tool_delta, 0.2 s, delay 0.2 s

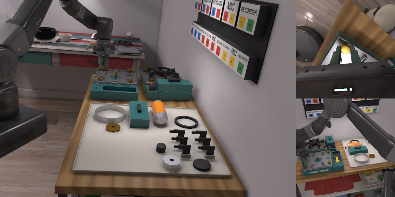R -202 451 1467, 0 100 0, 73 0 69, 24. Base. Camera 532, 4 39 92, 100 -10 0

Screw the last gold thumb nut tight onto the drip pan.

R500500500500500611476
